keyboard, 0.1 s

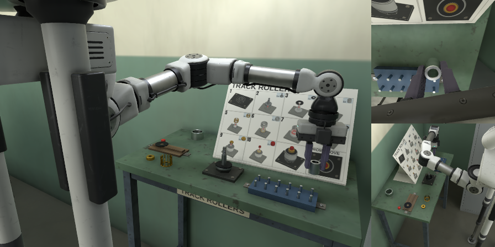R 357 306 629, 0 100 0, 96 0 -28, 27. Base. Camera 387, 0 29 96, 100 0 0

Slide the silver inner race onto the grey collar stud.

> a12 r15 w6 x12
